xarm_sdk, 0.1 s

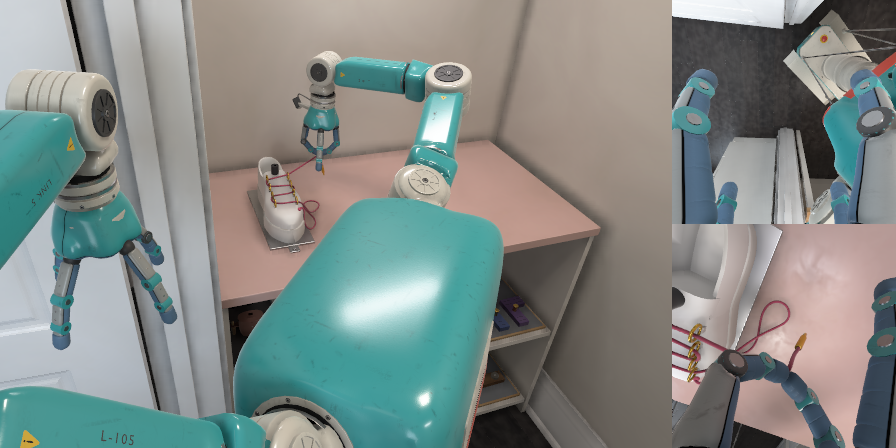R 382 -588 148, 2 4 -100, -92 -40 -3, 0, tips 0 -4 114, 87 0 116, 0 7 113, -90 0 114. L 282 191 353, -1 0 -100, 0 -100 0, 126, tips 0 73 123, 73 0 123, 0 -73 123, -73 0 123. Base. Camera -97 507 761, 30 -77 -57, -92 -39 5
right.set_servo_cartesian([381.6, -587.9, 148.0, -178.3, 1.7, -66.5])
right.set_gripper_position(0)
right.move_thumb(0.0, -4.3, 113.6)
right.move_index(86.8, 0.0, 115.9)
right.move_middle(0.0, 6.8, 113.2)
right.move_ring(-90.0, 0.0, 113.9)
left.set_servo_cartesian([282.2, 190.5, 353.2, 179.8, 0.5, 0.0])
left.set_gripper_position(850)
left.move_thumb(0.0, 72.7, 123.1)
left.move_index(72.8, 0.0, 123.1)
left.move_middle(0.0, -72.8, 123.1)
left.move_ring(-72.8, 0.0, 123.1)
base.move(0.0, 0.0, 0.0)

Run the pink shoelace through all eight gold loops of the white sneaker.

right.set_servo_cartesian([373.8, -607.4, 154.2, -179.4, 0.4, -53.8])
right.move_thumb(0.0, 0.9, 109.4)
right.move_index(86.4, 0.0, 116.2)
right.move_middle(0.0, 0.0, 109.0)
right.move_ring(-89.9, 0.0, 113.8)
left.set_servo_cartesian([281.7, 190.5, 353.4, 179.8, 0.5, 0.0])
base.move(-0.2, 0.0, 0.0)
